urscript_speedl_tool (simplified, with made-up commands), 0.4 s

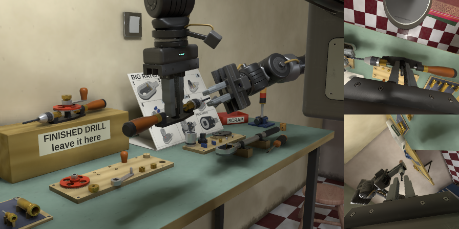R 87 127 803, -60 10 -80, 37 91 -17, 14. L 4 133 696, 4 100 6, -64 7 -77, 13. Camera 1033, 0 20 98, 100 0 0

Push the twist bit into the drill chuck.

right: speedl(in_tool([0.007, 0.024, -0.154, -0.63, 0.22, -0.15]), a=5)
right: rq_move(221)
left: speedl(in_tool([-0.003, 0.008, 0.012, 0.00, -0.01, -0.28]), a=5)
left: rq_move(241)
